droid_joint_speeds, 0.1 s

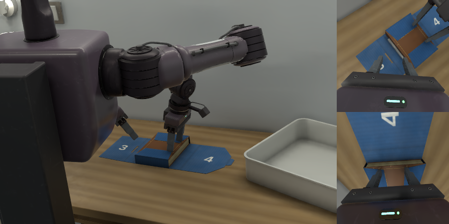R joints 90 47 -111 102 -59 1 63, 473 -169 44, 5 20 -98, -99 16 -1, 65. L joints 67 33 -83 104 -58 -23 -84, 482 -17 72, 26 -41 -87, -79 -61 5, 56. Torso joints 758. Base. Camera -987 -602 802, 88 27 -39, 25 -96 -9

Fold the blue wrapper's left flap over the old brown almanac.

[0.00, 0.00, 0.00, 0.00, 0.00, 0.00, 0.00, 0.41, 0.02, -0.07, 0.03, -0.01, -0.31, -0.31, 0.73, 0.18, 0.000, 0.000, 0.000, 0.00]
